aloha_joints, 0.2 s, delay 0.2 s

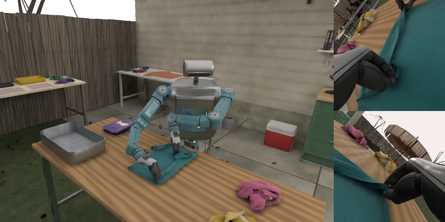R joints 55 33 -38 55 115 -44 -76, 677 -216 829, 36 43 -83, 53 64 56, 0, tips 16 41 123, 22 56 125, 4 56 124. L joints 81 -18 -98 86 41 -109 123, 401 -128 831, 0 0 -100, -93 -37 0, 0, tips 15 -43 122, 21 -57 125, 4 -54 124. Torso joints 245. Base. Camera 1657 -106 1576, -94 -6 -34, -7 100 2
[1.416, -0.312, -1.703, 1.501, 0.723, -1.909, 2.145, 0.00, 0.015, -0.043, 0.122, 0.021, -0.057, 0.125, 0.004, -0.054, 0.124, 0.967, 0.570, -0.668, 0.968, 2.000, -0.776, -1.327, 0.01, 0.016, 0.041, 0.123, 0.022, 0.056, 0.125, 0.004, 0.056, 0.124, 0.245, 0.000, 0.000, 0.000]

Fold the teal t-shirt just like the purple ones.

[1.414, -0.318, -1.703, 1.494, 0.723, -1.910, 2.147, 0.03, 0.016, -0.036, 0.124, 0.021, -0.058, 0.125, 0.004, -0.058, 0.125, 0.966, 0.573, -0.667, 0.970, 2.000, -0.778, -1.326, 0.03, 0.016, 0.036, 0.124, 0.022, 0.058, 0.125, 0.004, 0.058, 0.125, 0.245, 0.000, 0.000, 0.000]
